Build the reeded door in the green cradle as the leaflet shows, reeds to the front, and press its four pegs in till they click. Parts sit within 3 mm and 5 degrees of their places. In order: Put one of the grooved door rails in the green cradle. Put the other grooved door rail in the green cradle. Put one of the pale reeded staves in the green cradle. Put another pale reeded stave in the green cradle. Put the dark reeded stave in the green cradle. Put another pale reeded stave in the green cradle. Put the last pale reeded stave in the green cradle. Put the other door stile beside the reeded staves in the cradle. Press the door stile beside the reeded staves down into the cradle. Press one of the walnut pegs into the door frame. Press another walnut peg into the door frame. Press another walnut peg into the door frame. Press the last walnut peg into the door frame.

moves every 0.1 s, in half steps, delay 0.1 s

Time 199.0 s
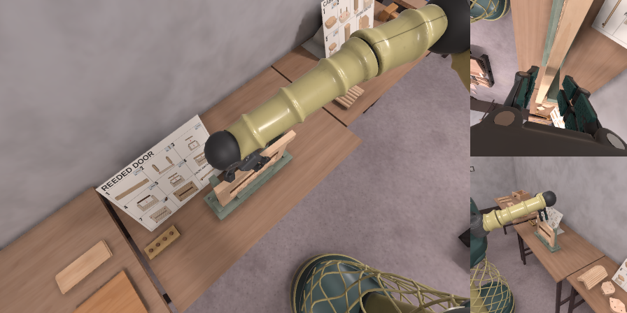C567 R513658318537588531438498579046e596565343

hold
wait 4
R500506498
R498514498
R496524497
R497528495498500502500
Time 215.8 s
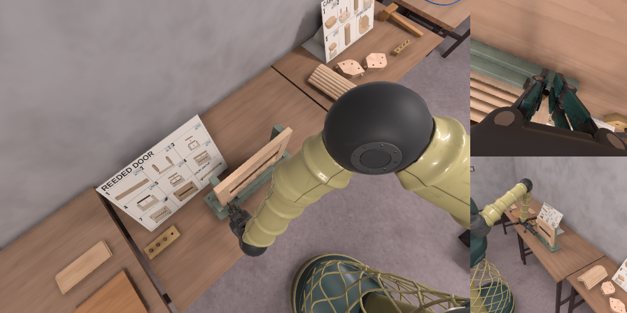C567 R495721284475584548425514436012e544560286

hold
hold
hold
R495500505
R490500513
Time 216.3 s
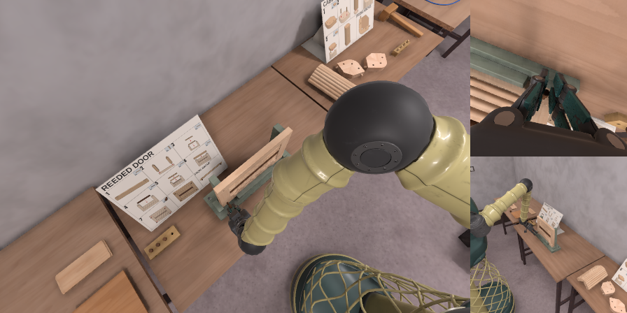C567 R494721284474584548425514435012e544560286

R485500516
R483500520
R487500516
R488500514
R495500507
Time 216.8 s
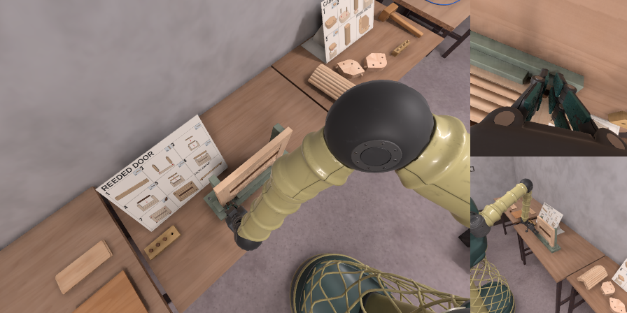C567 R492721287475584547425514435012e544561287

R500500502502500502512
hold
R500500500500500500500
hold
hold
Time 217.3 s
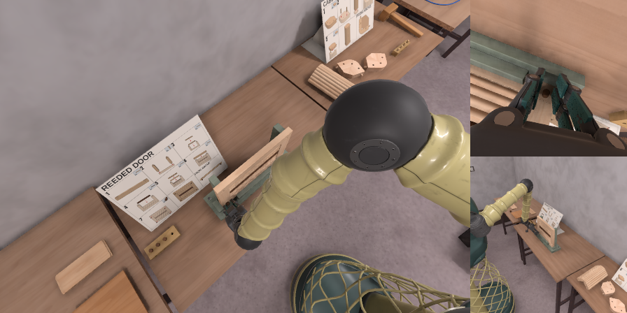C567 R492721288474584548425513435024e544561287

hold
R505498493
R513496484
R521490467
R522486451498500500494
R506482438490498498500
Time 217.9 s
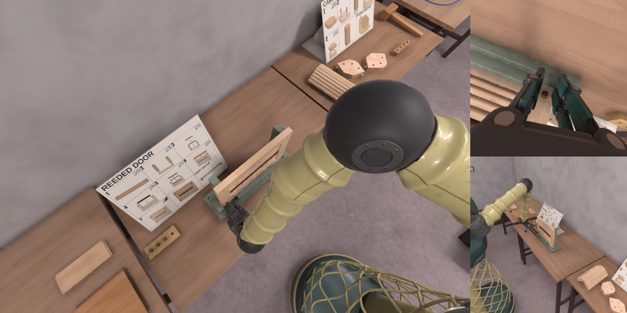C567 R495720282474584547425513435024e544558285

R482478432480496497500
R455472440470496495500e517478519
R431468451464496494500e523482532
R416464466464494496500e522494538
R406464479468494497500e521508546
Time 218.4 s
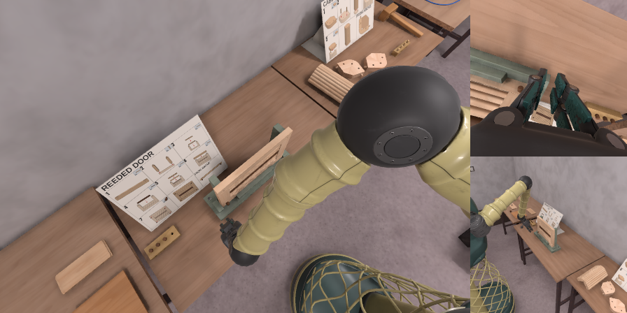C567 R487714268476593529427503432018e546554287

R400466490476496500500
R399472496481498503500
R399482500491500505500
R396490502499500506500
R397502498509502509500
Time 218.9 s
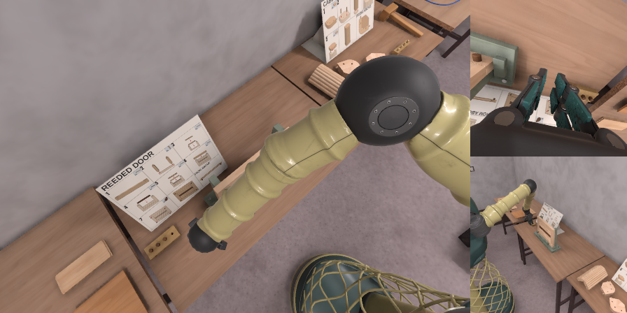C567 R458706265475596510429489431018e547564295

R399512496514504512500
R408522493520504513500e449536411
R416526493524506514500e447540398
R431526489526506514500e455542404
R443526489526506512500e464542409
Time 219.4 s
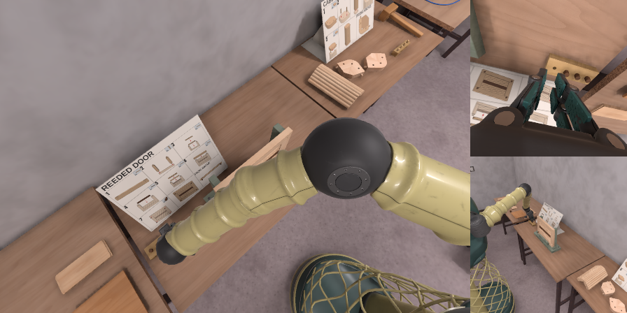C567 R434711263467591526427493432018e535576274

R455524491524504512500
R465520490520504511500
R477514492515502508500
R486506496511502506500
R494502499
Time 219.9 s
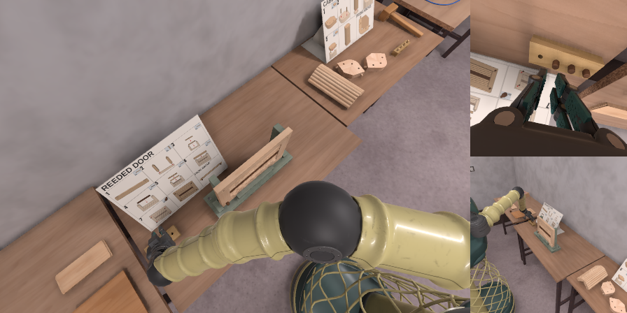C567 R425716261462582542425499434018e530584260

hold
hold
hold
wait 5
R502500502
hold
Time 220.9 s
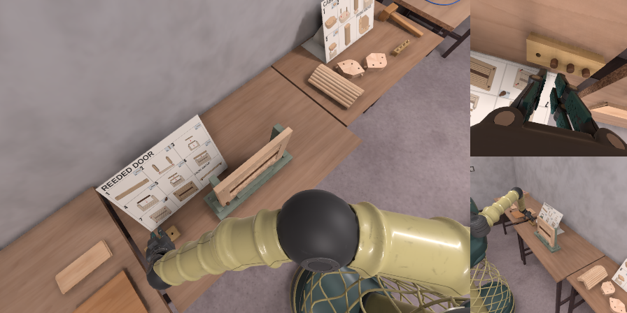C567 R424716260461581544425499434018e530585258

hold
R500500500
hold
R500502500
R500510498
R501518496502500500500
R500522498
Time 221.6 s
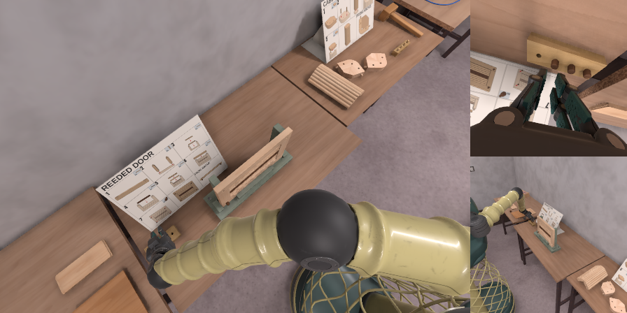C567 R424718261461581544424499434018e529587258

R500518500
hold
hold
hold
R500500498500500500482
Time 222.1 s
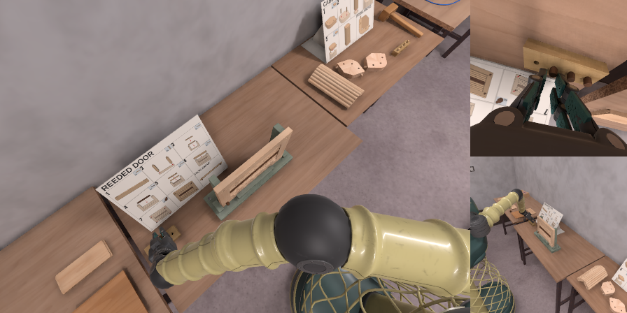C567 R424721260461580545424500434018e529589257

hold
R500500500
hold
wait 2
R500494500
R500486500
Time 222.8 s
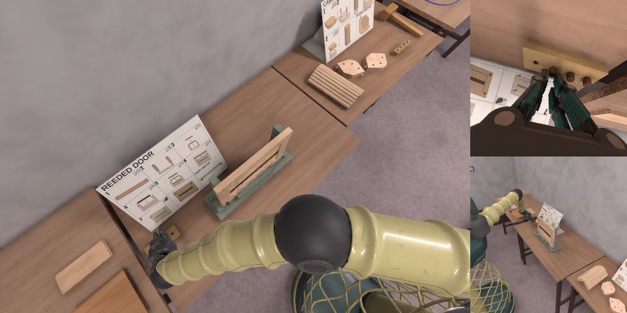C567 R424721260461580545424500434012e529589257

R502472500498502502500
R506462499495504503500
R518456501489514508500
R530456503477524517500
R542456505468534523500
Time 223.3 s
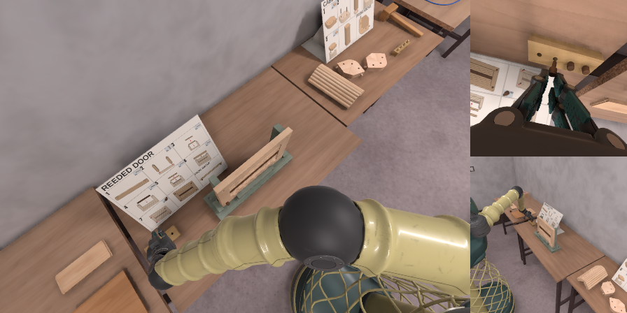C567 R427712260460581543420491441012e531577261

R554458507461544528500
R558458505457548530500
R558458503457550528500
R560458506459552526500
R562458508459554526500
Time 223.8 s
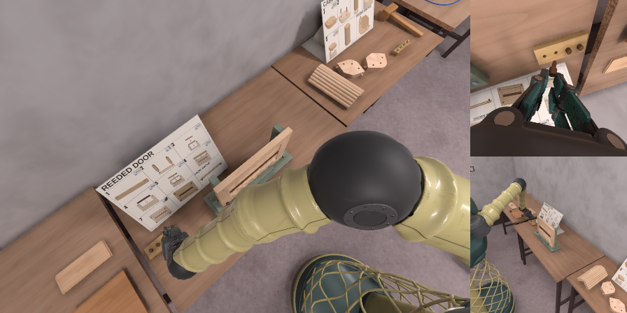C567 R441701262454583531411455487012e540558275

R562458508459556526500
R562458506461556526500
R562460506464558525500
R562458508464558525500
R562460508466558525500
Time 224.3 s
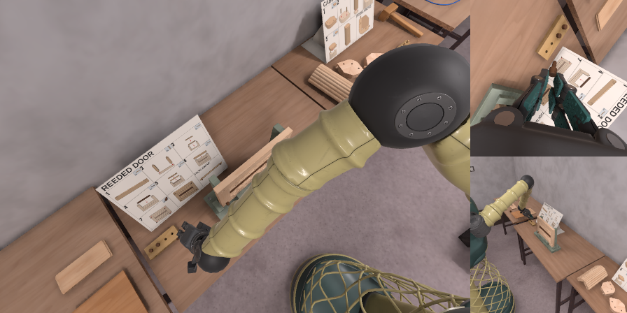C567 R457690264449582527431442543012e551552294

R564460508468560525500
R564462508469560528500
R562464508471560528500
R564464508473560528500
R565466510475560530500
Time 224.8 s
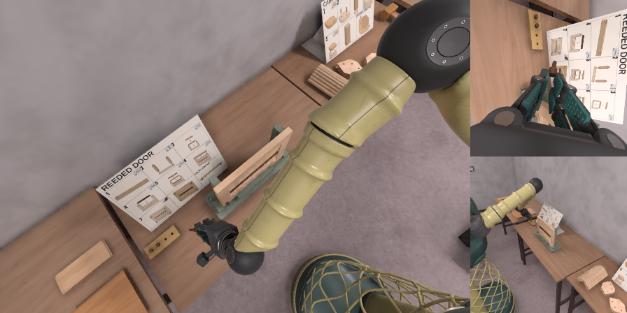C567 R475678266446577533487453588012e568554317

R565472514477560533500
R562482518479558533500
R555498525482556534500
R546512532484552534500
R533520534487546532500
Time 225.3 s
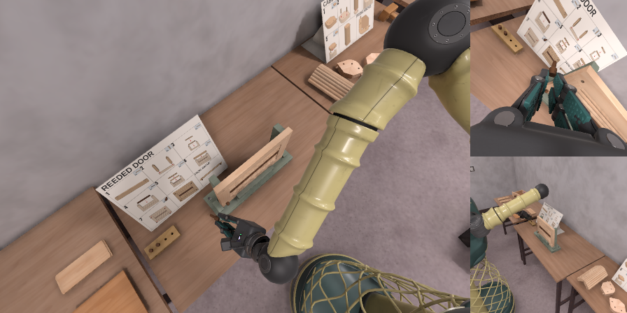C567 R492673271445569547546478586012e575564329

R524522538489540529500
R517520535494534525500
R512514528495526519500
R507508521498518514500
R501502516499510508500
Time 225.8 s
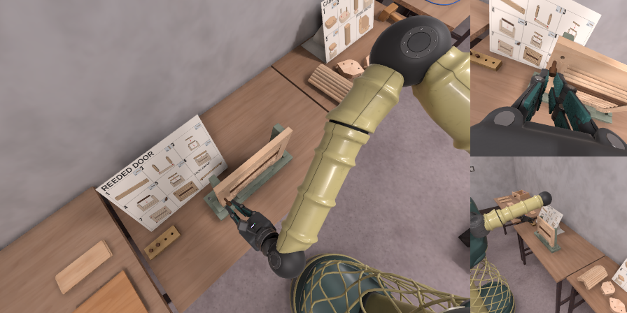C567 R497678280447561559573499568012e577575333

R498500510499504504500
R497500504
R498500502
hold
hold
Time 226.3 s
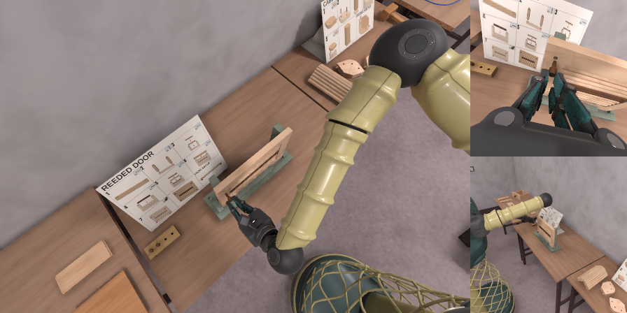C567 R496678282447559560575501566012e578576334

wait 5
R500500502
R497500506500498500500
R492500509
R492500511502498500500
R494500509
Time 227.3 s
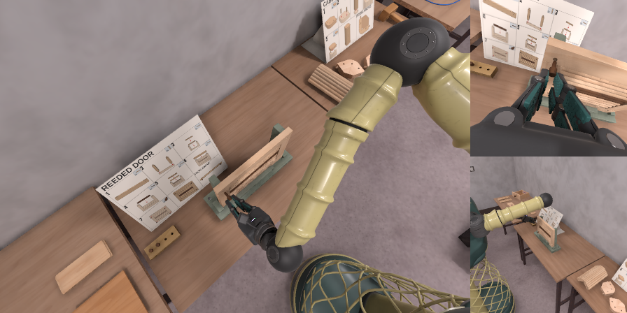C567 R496678284446559560575501566012e579576334

R495500505
hold
hold
hold
R495500505
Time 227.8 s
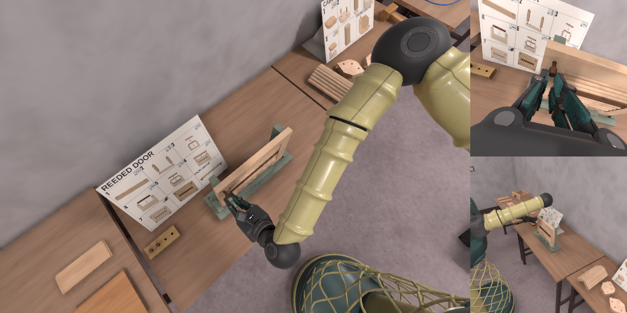C567 R494678285446559560574500567012e579576335

R490500511
R487500516
R483500520
R485500516
R488500514
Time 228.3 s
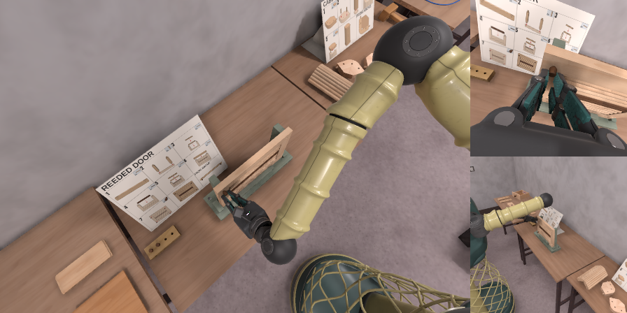C567 R492678288446559560574500567012e580575335

R495500507
R498500502500500500512
R498500500
hold
hold
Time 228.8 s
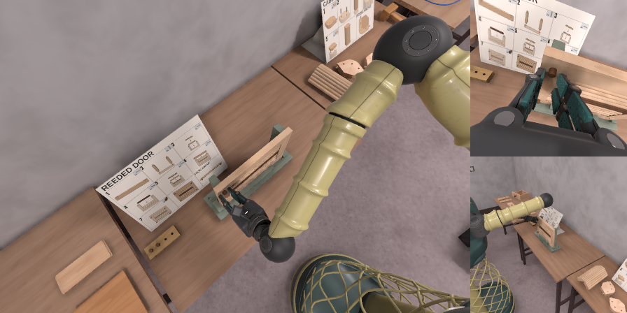C567 R492678288446559560574500567024e580575335

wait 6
R500500498
hold
hold
hold
R507496493
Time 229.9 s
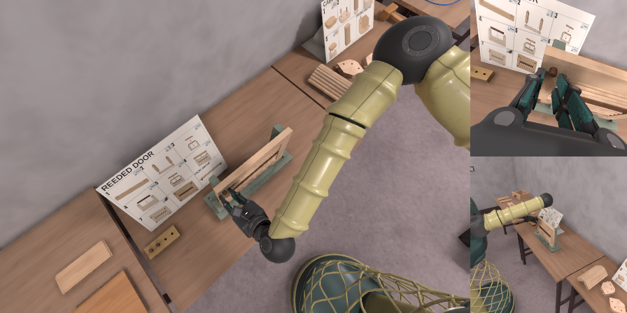C567 R492678288446559560574500567024e580575335

R513496482
R520496465
R520498451500500500494
R495510442
R465526442
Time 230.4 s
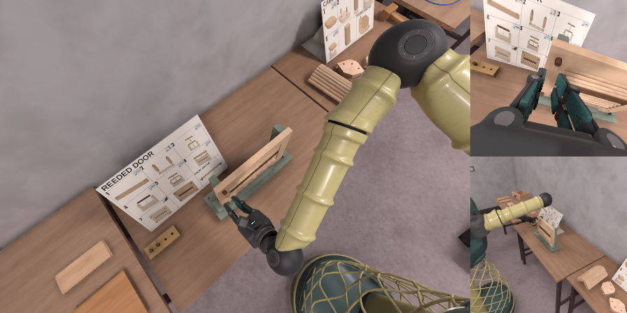C567 R495678278445559560574501567018e575577331

R437540451
R419544461
R410544465500500502500
R408544469501498504500
R407546471
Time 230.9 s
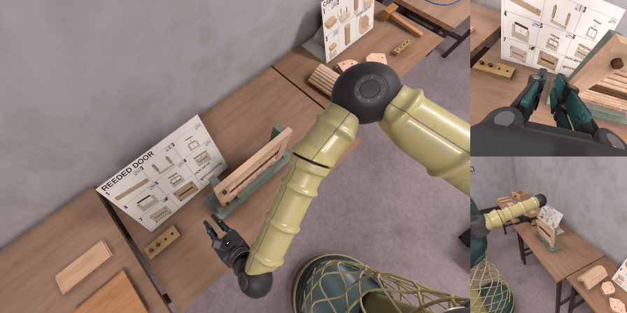C567 R476689268446558560575501567018e561585320

R407546473501498504500
R407544475503498505500
R407544475503498505500
R406544477
R408544477502500502500
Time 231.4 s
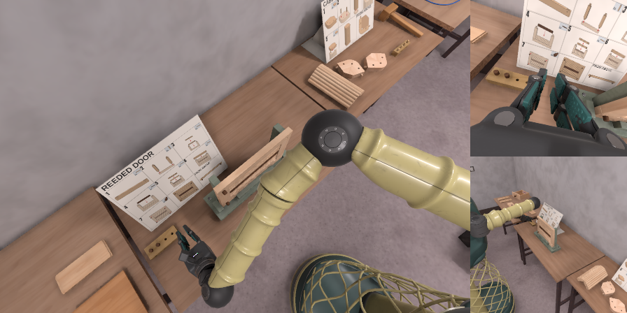C567 R448703260444555562574501567018e545601299

R414540478
R420538479502500502500
R432532483502500502500
R441528487502500502500
R451524490
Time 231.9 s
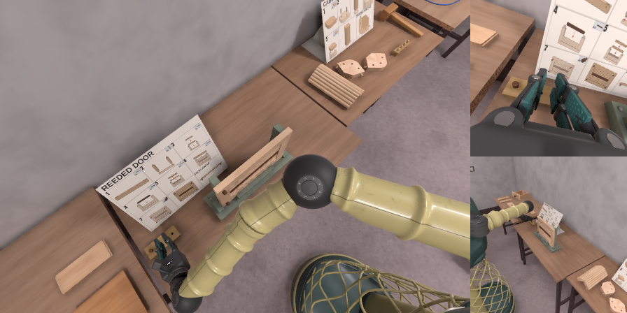C567 R429712255444554563575501566018e539612284

R459520491
R470512495
R482508497
R492504501
hold
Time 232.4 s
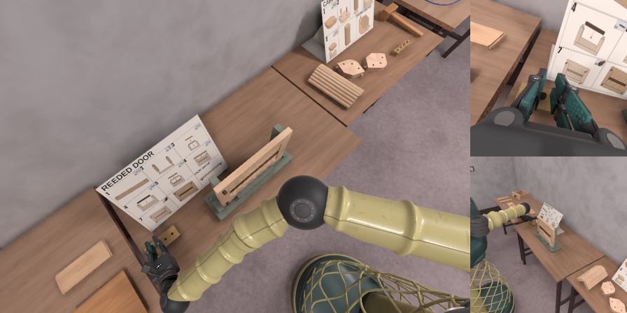C567 R421717253444553563575501566018e536619275

hold
hold
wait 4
R500510500502500500500
R498520498
R498522498
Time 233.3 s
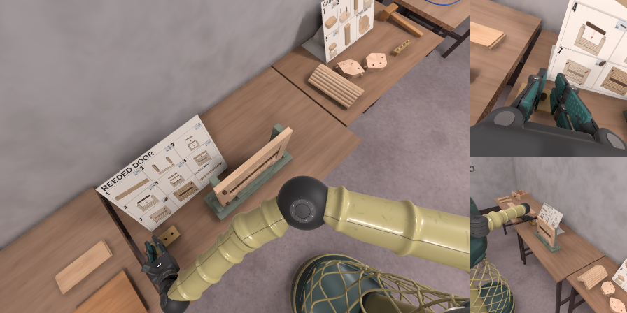C567 R421718253444553564575501566018e536621273

R500518498
hold
hold
hold
R500500500500500500482
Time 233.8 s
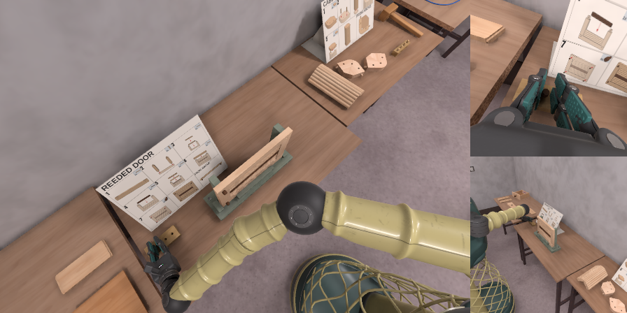C567 R420721253444553564575501566018e536623272

hold
hold
hold
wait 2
R500492500
R500484500
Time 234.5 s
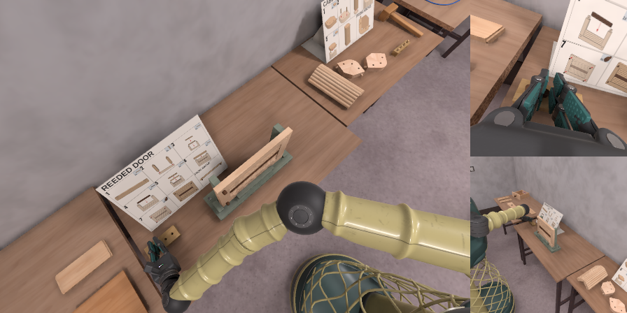C567 R420721253444553564575501566012e536623273

R502472498
R511464498
R528460500
R548460506
R571466511501500496500e514446553
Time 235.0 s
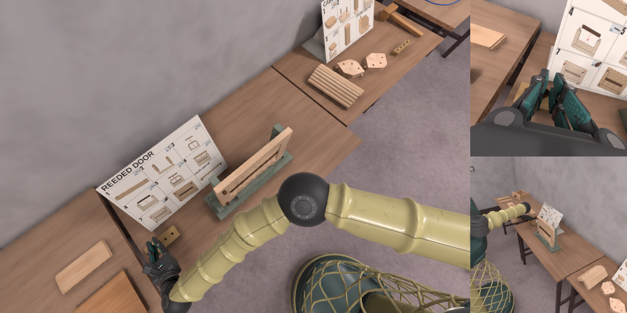C567 R423713253443553563575501566012e536616277

R589472514503498492500e517448557
R598478520511494480500
R601484526518488466500
R600486532522480453500
R600492534525474443500
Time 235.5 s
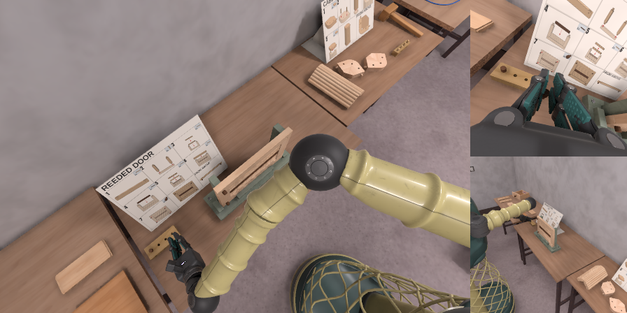C567 R449706258448556564567481572012e543597295

R599494538528470442500
R599498542526466439500
R598500546524464439500
R598502548524462441500
R598504548522460441500
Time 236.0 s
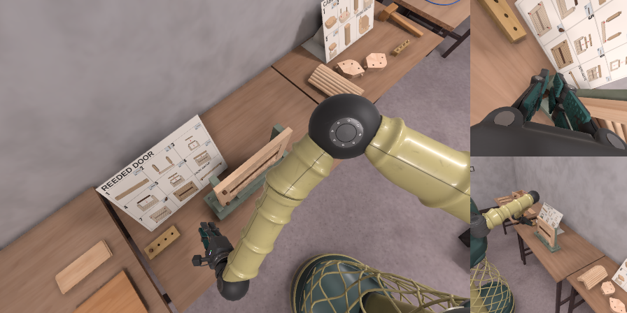C567 R473705268458565564526441577012e548583302

R595506550520458440500
R595508552519456442500
R594510556517454444500
R592512557515454446500
R592514557515452446500
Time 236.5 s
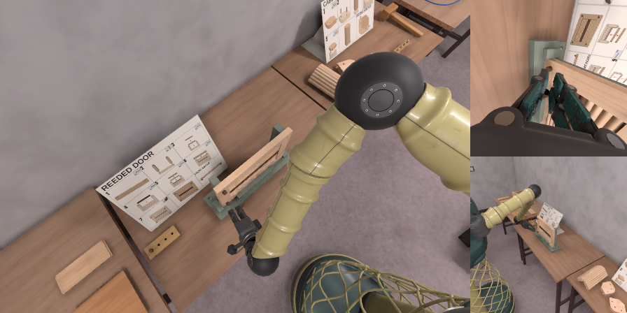C567 R499706282467572561462431561012e555567307

R592514557514450448500
R590514559514448450500
R588516561512446451500
R585518562512446453500
R583518564511444455500
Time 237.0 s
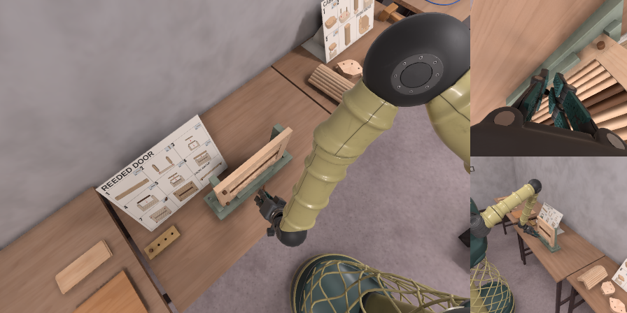C567 R526711300474578557410459515012e561553309

R581520564511442455500
R579520565513442459500
R571522564512446463500
R561522560509450467500
R550520557509454471500
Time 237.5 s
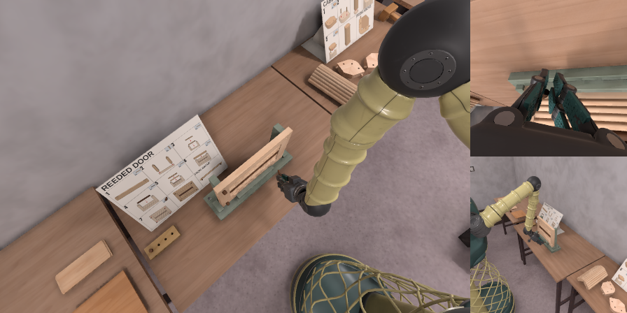C567 R546717317475582551408496461012e562550309

R535518548506462477500
R520516542505470481500
R507510533504480486500
R496506524503488494500
R494502513502494498500
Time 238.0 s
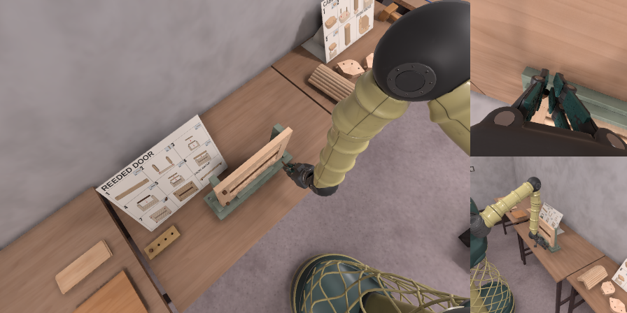C567 R553721329475584548423513437012e561552308

R497500506
hold
hold
hold
hold
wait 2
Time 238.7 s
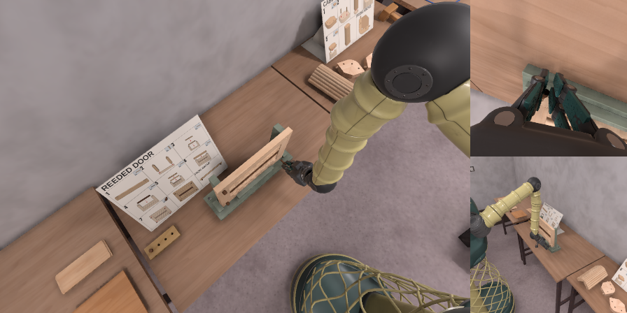C567 R552721330474584548425514435012e561552308

hold
R497498504
R495498507
R494498509502498500500
R492500511
R492500509
R495500505
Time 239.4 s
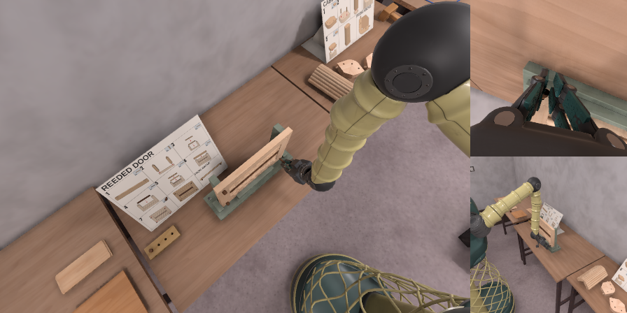C567 R550721333473583549426514435012e561552308

R498498502
hold
hold
R495498505
R490498511
